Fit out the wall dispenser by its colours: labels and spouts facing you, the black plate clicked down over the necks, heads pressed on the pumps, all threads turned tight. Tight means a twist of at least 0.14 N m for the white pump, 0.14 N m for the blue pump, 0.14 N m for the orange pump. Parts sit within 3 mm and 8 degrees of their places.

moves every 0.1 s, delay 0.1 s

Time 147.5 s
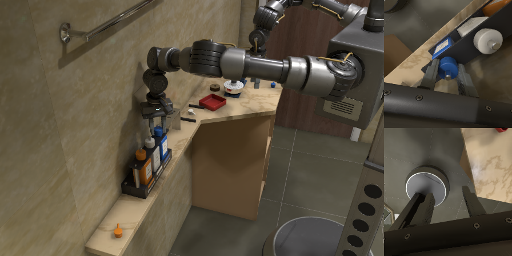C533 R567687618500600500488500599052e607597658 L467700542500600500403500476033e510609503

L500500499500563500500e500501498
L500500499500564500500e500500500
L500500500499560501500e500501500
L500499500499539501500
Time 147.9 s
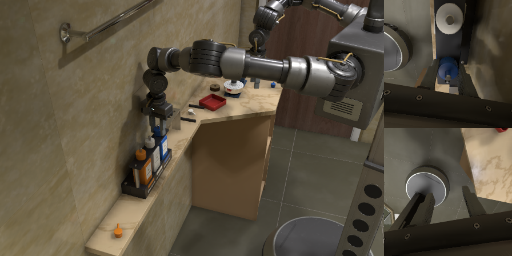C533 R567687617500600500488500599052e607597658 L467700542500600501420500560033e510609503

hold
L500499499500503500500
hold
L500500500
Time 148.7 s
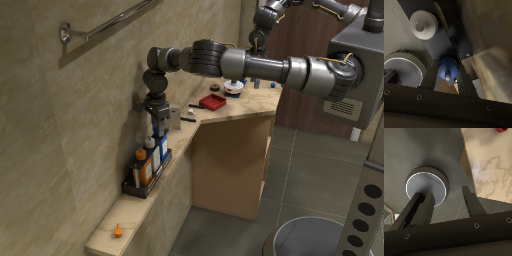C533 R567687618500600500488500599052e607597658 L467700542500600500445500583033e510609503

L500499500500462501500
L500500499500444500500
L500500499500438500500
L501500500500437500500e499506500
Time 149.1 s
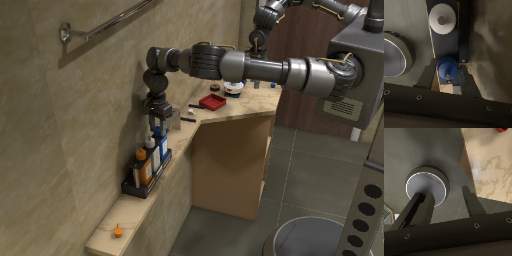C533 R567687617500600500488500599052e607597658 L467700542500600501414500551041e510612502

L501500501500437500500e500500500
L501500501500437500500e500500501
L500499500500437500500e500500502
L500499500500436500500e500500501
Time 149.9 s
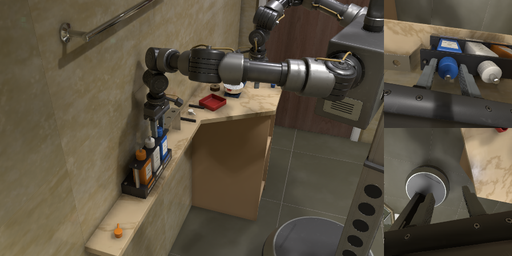C533 R567687618500600500488500599052e607597658 L467700542500600500468500405041e509614502

L501500499500474500500
L500499500500492500500
hold
hold
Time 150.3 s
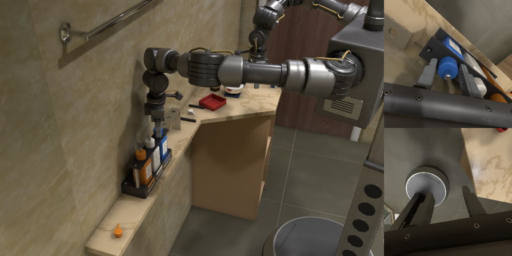C533 R567687618500600500488500599052e607596658 L467700542500600500514500401041e509616501

L500500500500502500486
L500500500500507500500
L500500500500527500500
L501500500500549500500e501492502
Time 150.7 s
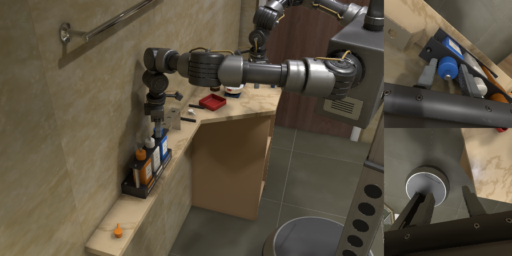C533 R567687617500600500488500599052e607596658 L467700542500600500510500400037e509616501

L500500500500561500500
L500500500500563500500
L500500500500563500500e502486503
L501500500499564500490
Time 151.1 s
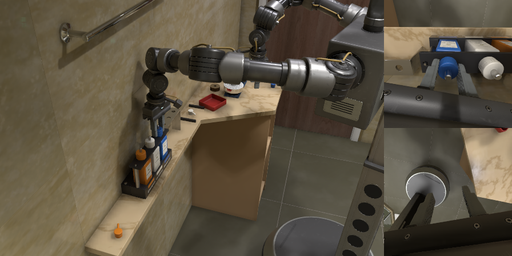C533 R567687618500600500488500599052e607597658 L467700542500600500439500421033e509612502

L501500500499564500500e501494502
L500500500500563500500e500500500
L500500500500563500500e500501498
L500500499500563500500e500500500
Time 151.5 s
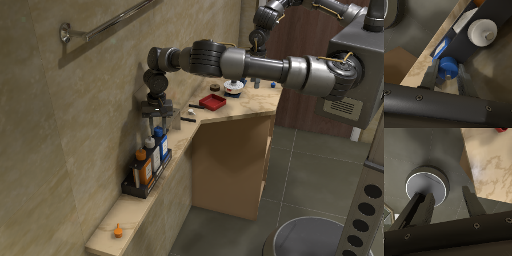C533 R567687618500600500488500599052e607597658 L467700542500600500400500498033e510609503

L500500500500564500500e500501499
L500500500499560500500
L500500500499539501500
hold
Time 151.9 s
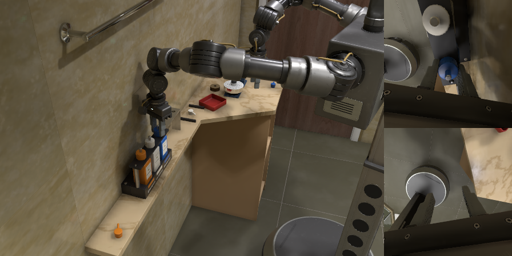C533 R567687617500600500488500599052e607597658 L467700542500600500434500575033e510609503

L500500499500503500500
hold
hold
hold
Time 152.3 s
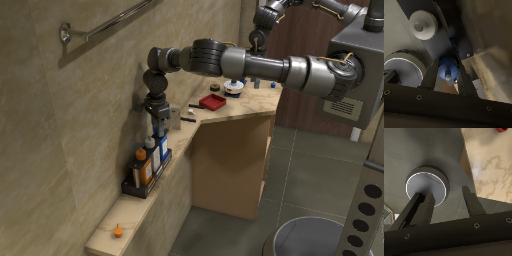C533 R567687618500600500488500599052e607597658 L467700542500600501446500584033e510609503

L500500500499498500510
L500500500500493500508
L500500500500473500500
L500500500500451500500
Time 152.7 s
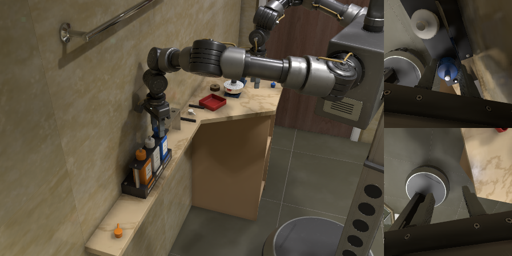C533 R567687618500600500488500599052e607597658 L467700542500600501439500580041e510609503

L500499500500439500500
L500499500500437500500
L500499500500436500500e499506500
L501500500500436500500e500501499
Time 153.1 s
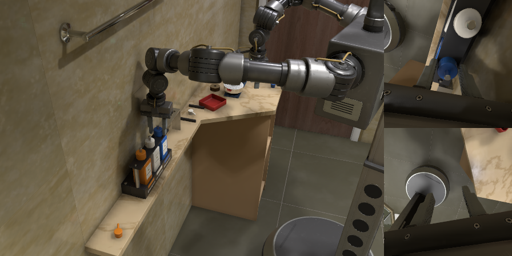C533 R567687617500600500488500599052e607597658 L467700542500600500400500509041e509613502

L501500500500437500500e500500502
L501500500500437500500e500500502
L500499501500437500500e500500501
L500500500500437500500e500500501
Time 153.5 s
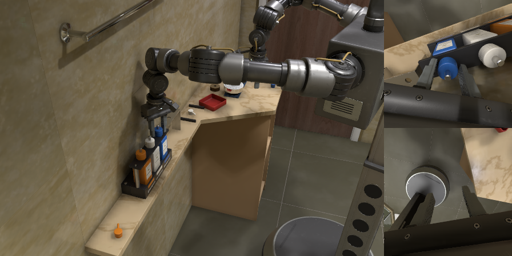C533 R567687618500600500488500599052e607597658 L467700542500600500431500428041e509614502

L500500500501437500500
L500499500501440500500e500503497
L501500499500461500500
L500500500500484500500
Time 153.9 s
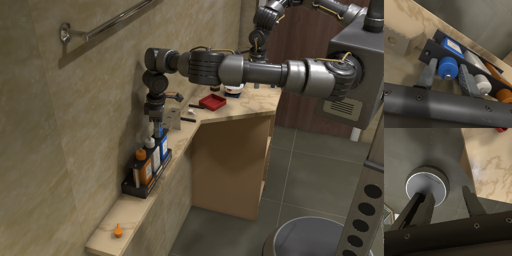C533 R567687617500600500488500599052e607597658 L467700542500600500507500400041e509615501

hold
hold
hold
L501500500500502500486
L501500500500507500500
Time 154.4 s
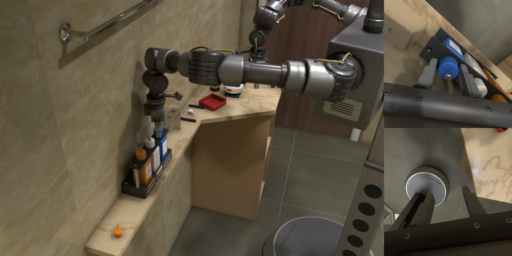C533 R567687618500600500488500599052e608597658 L467700542500600500514500401041e509615502

L500499500500527500500
L500499500499549500500
L500500500499561500500
L500500500500563501492e501488502
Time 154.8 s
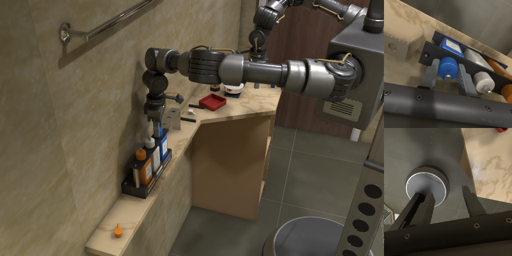C533 R567687618500600500488500599052e608597658 L467700542500600500478500402033e509614502

L500500499500563500500
L500499499500563500500
L500500500499564501500e500499502
L500499500499564501500
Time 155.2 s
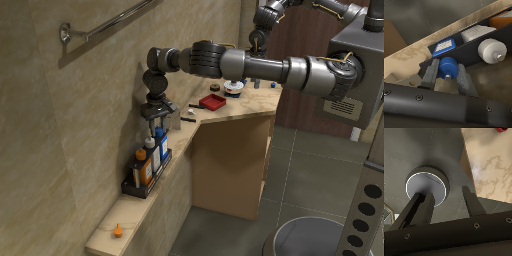C533 R567687618500600500488500599052e607597658 L467701542500600501411501455033e510610503

L500500500500563501500e500500499
L500499500500564500500e500500500
L500499500500564501500
L500499500500561501500e500500498
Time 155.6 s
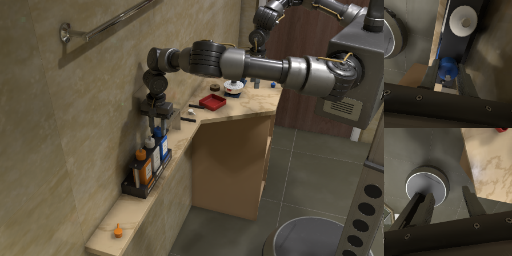C533 R567687618500600500488500599052e607597658 L467701542500600500408500540034e510610503

L500500500500541500500
hold
hold
hold
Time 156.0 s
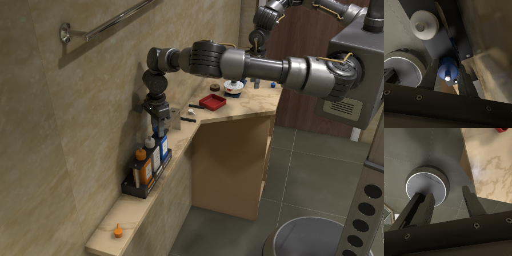C533 R567687618500600500488500599052e607597658 L467700542500600500444500583033e510610503

L501500500500501500510
L501500500500501500509
hold
hold
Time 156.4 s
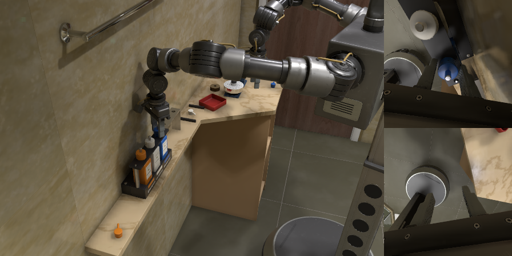C533 R567687618500600500488500599052e607597658 L467701542500600500445500583043e510610503

R502500508 L500491500500501501500
R506500523 L500477500
R511500542 L503461504499504501500
R515500556 L510450511498511503500
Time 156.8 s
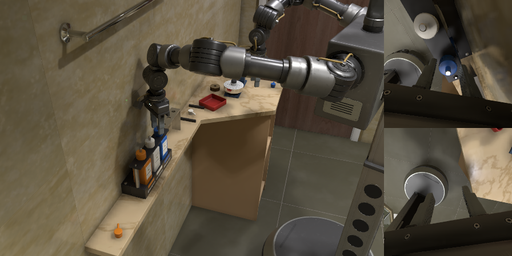C533 R568687623500600500488500599052e609597661 L467695542500600500446500584042e510607502

R515500559 L520450523497517505500
R513500552 L531460534497519507500
R509499534 L538476541497518506500
R504499515 L541489544498518506500
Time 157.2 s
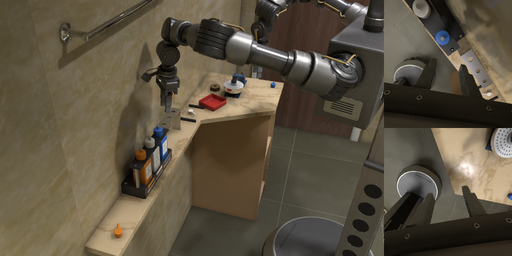C533 R574687645500600499488501599052e622597674 L476677552492600497466500594042e513595503

R500500503 L540496547498518506500
L538499551499518506500
R500500500 L534500555500518506500e510492541
L529500559500518506500
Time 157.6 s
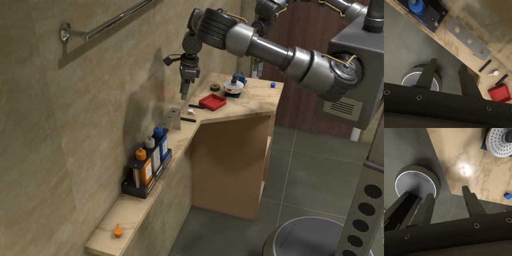C533 R574687647500600500488500599052e624597676 L491675572482598498491500600042e516590514

L522499561500518507500
L514500563501518507500
L506500565502519507500
L500500566502519506500
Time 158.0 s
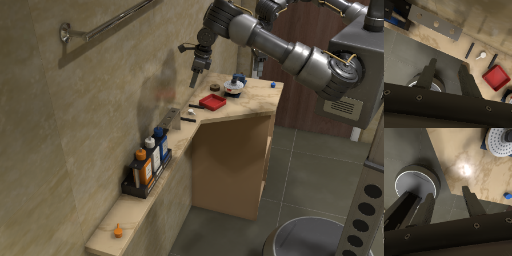C533 R574687647500600500488500599052e624597676 L499675597473596504516500599042e522589534

L497504565502518506500
L494511564503518507500
L494524559503518507500e520525539
L493537549504518507500e514531532
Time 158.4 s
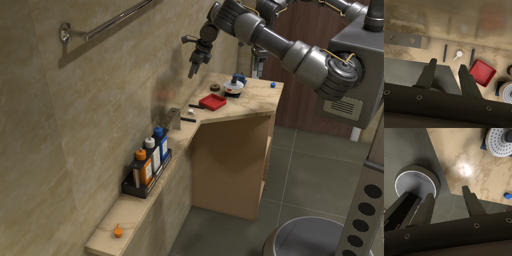C533 R574687647500600500488500599052e624597676 L498678624467593515541500591042e531594554

L494549537504519506500
L496557524505519506500
L498563514505519506500e484552492
L498565506506518505500e480557485
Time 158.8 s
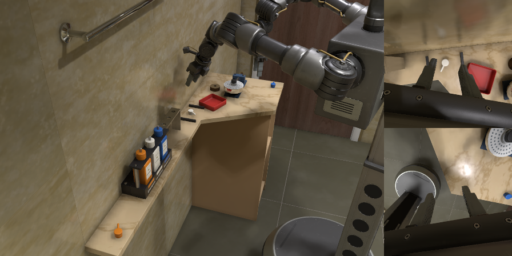C533 R574687647500600500488500599052e624597676 L497698638465590528564500577042e534608563

Re501501501 L498560502505516505500e482554482
L498549500505514504500e488542485
L499532499503509503500e494527490
L499515498502504501500
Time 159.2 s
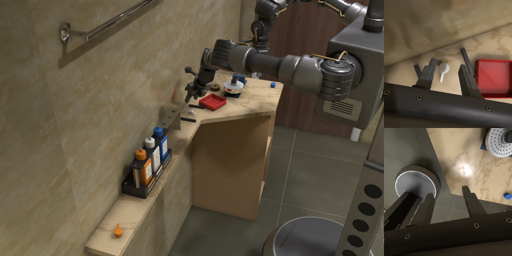C533 R574687647500600500488500599052e624597676 L497721639468585541579500562042e528629558

hold
hold
hold
hold
hold
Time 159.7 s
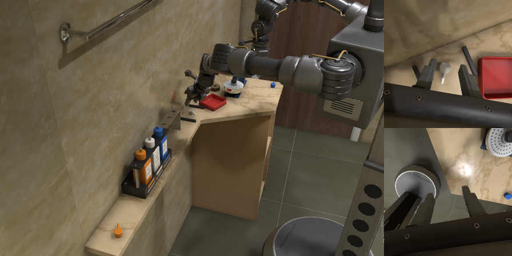C533 R574687647500600500488500599052e624597676 L497723639468585542580500560042e528632557

L500500500
R500500501
hold
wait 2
L500509499
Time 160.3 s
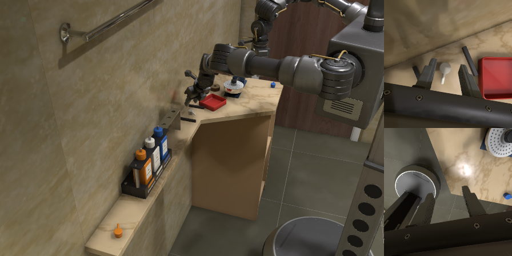C533 R574687647500600500488500599052e624597676 L497723639468585542580500560042e528632557

L501518499
L501525499500499500500
L500524500
L500521499
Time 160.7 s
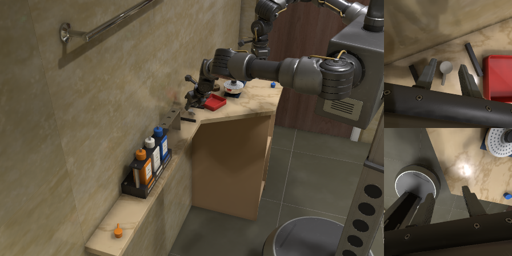C533 R574687647500600500488500599052e624597676 L497730639468585542579500561042e529637557

L500515500
hold
L500502500
hold
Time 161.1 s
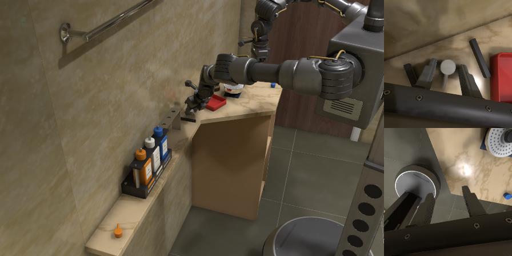C533 R574687647500600500488500599052e624597676 L497735639468585542579500561042e531642559

hold
L500500499500500500470
hold
L500500500
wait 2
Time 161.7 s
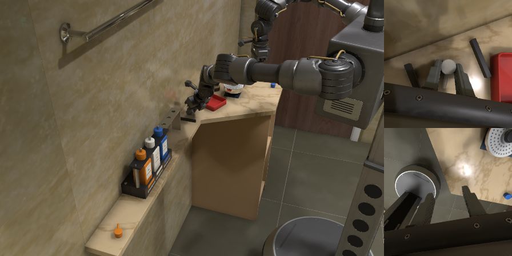C533 R574687647500600500488500599052e624597676 L497735639468585542579500561025e531642558

hold
L501492500
L500477500500499500500
L499459499500497500500
L499444499500495500500
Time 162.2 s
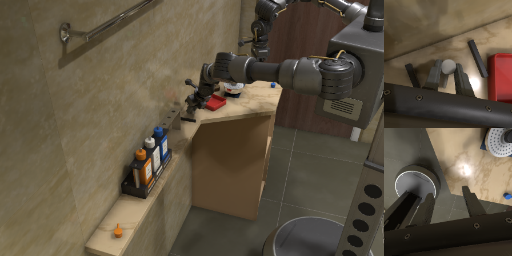C533 R574687647500600500488500599052e624597676 L497732639468585542579500561025e530639558

L499436498500494500500
L499433495500493500500
L496436487499493500500
L493441477499493500500
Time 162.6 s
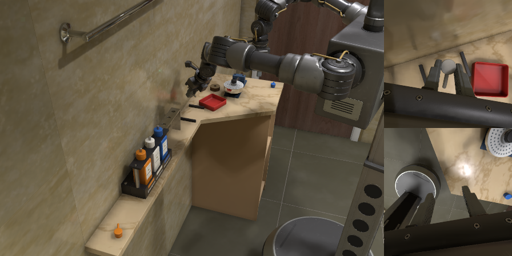C533 R574687647500600500488500599052e624597676 L496707638464584540574500567024e526622554

L488449464500493499500
R500499499 L485460452500493499500
L482473443500493499500
L480485438499493500500
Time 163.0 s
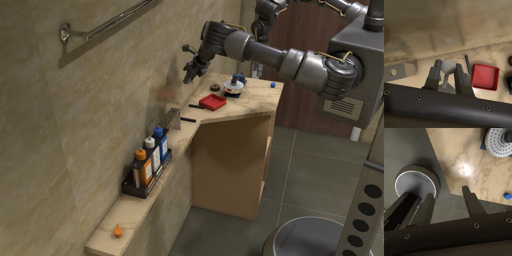C533 R574687648500600500488500599052e624597676 L492686625461585536567500574024e520607542

L480494436499493500500e484490446
L481498436500493500500e487492445
L481500435500493499500
L481499435499493500500
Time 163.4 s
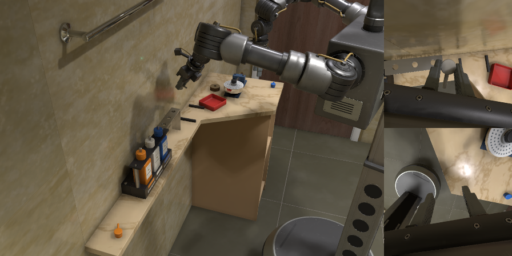C533 R574687647500600500488500599052e624597676 L485682600457584532560500580024e513602520

L481499435499493500500
R500500500 L481499436500493500500
L481500437500493499500e502502444
L481500437500493500500e506501445
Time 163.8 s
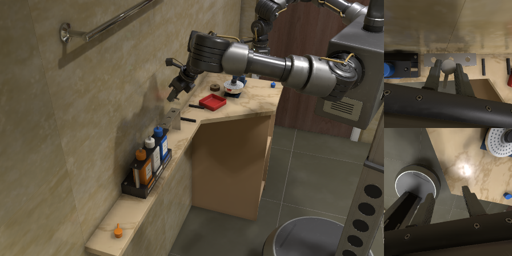C533 R574687647500600500488500599052e624597676 L477682573454585528552500586024e511603496

L481499437500493500500
L481499436499493500500
L481500436499493500500
L481503436500493500500
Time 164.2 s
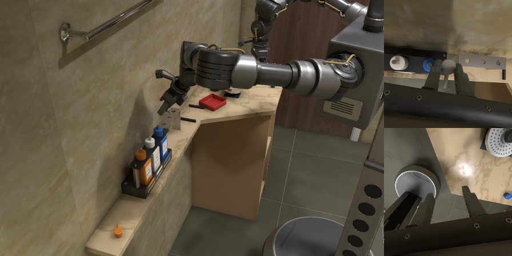C533 R574687647500600500488500599052e624597676 L469682547452585523543500590024e514605474

L484509445500494500500
L489517461500496500500
L494517480499498500500
L497510493
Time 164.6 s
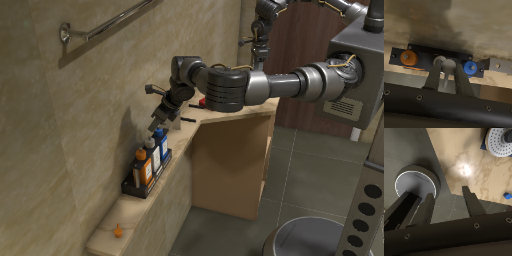C533 R574687647500600500488500599052e624597676 L463685525451585519536499593024e520611458

hold
hold
hold
hold
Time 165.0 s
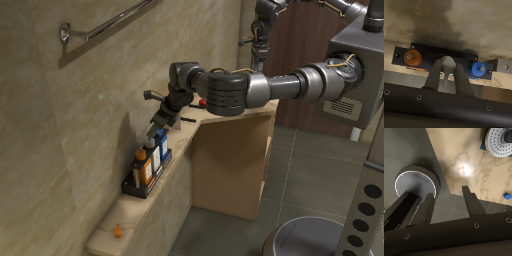C533 R574687648500600500488500599052e624597676 L462688524451585518535500594024e520612457

hold
L496500503
L493501504500499500500
L494502503
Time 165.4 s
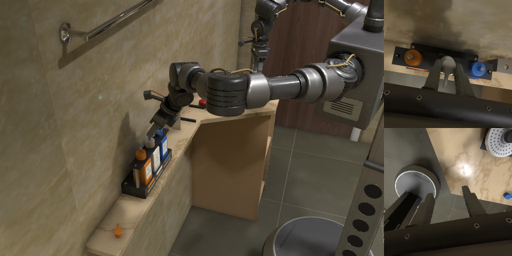C533 R574687647500600500488500599052e624597676 L462688524451585518535500594024e520612457

L497502501
L500503500e500497501
L501505500
L501506500
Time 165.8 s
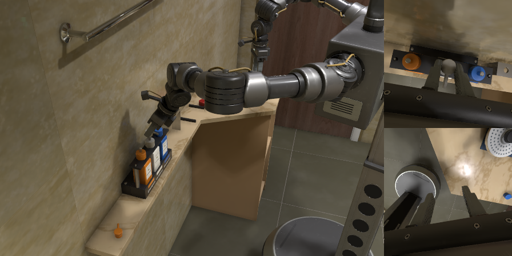C533 R574687647500600500488500599052e624597676 L460689525451585518534500594024e519612459

L500506500
L500505500
L500505499500500500500
hold
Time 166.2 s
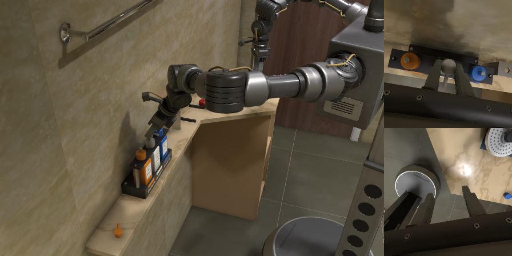C533 R574687647500600500488500599052e624597676 L460690525450585518534500594024e519612459

hold
hold
L500509500
L500513500
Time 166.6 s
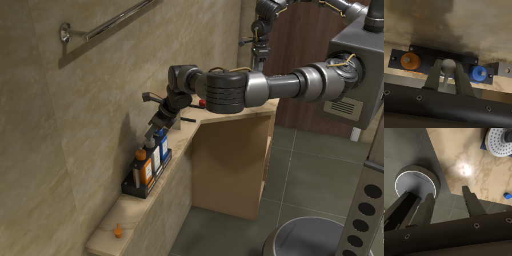C533 R574687647500600500488500599052e624597676 L460690525449584518534500594024e519612459

L500516499
L499520498
L499520498
L499518498
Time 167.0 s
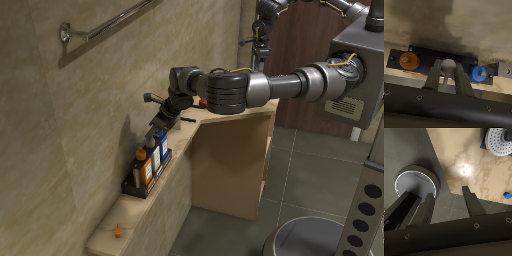C533 R575687647500600500488500599052e624597676 L461691525447583519534500594024e519613458

L499511499
L500503499
L500500499
L500498499
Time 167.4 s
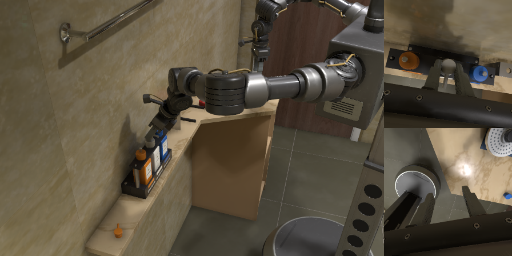C533 R574687647500600500488500599052e624597676 L460692525449584518534500594025e519613459

hold
hold
hold
hold
R500500500500500500485 L500499500500500500512
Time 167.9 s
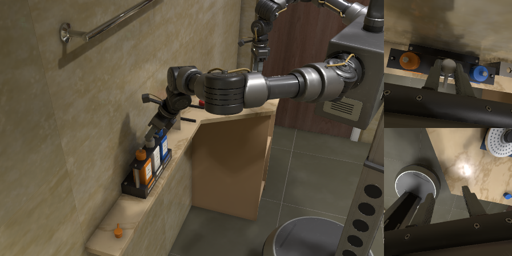C533 R574687647500600500488500599052e624597676 L460691525450585518534500594024e519613459

hold
hold
hold
R504504507500504499500 L500494500
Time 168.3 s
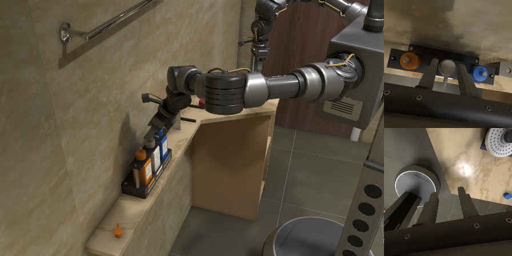C533 R574687647500600500488500599037e624597676 L460691525450585518534500594036e519613459

R511511518500512498500e509505509 L500482500
R519518532500521497500 L501472500
R526524543500529497500 L501468501
R530528549499533496500 L501475501
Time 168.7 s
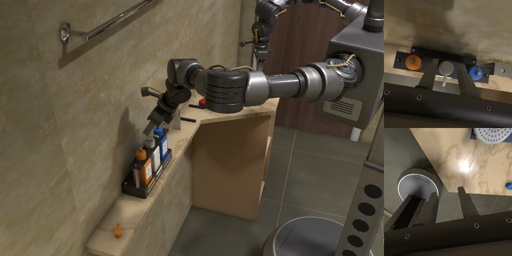C533 R579692656503600500508500600037e627599679 L460684524450585518534500594036e520610458

R531530551499534495500 L500487501
R529529550498534495500
R529529549498534496500
R528528549498533497500
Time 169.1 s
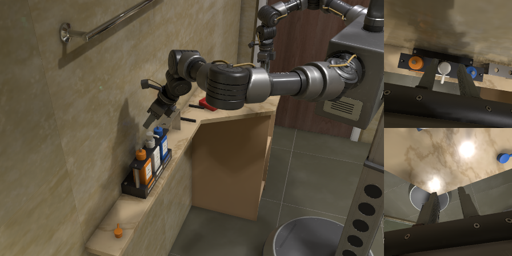C533 R591704676508599494554500584037e639609689 L460679525450585518534500594036e520608458

R529528549497533497500e525522512
R529529549497534497500e523522510
R528529549497534497500e519522508
R525526544497531498500
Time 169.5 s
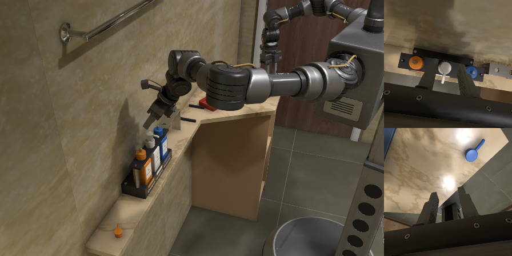C533 R603716696508599486586500550037e649619694 L460679525450585518534500594036e520608458

R521522537497526499500
R514515525498517500500
R507506512499508500500
hold
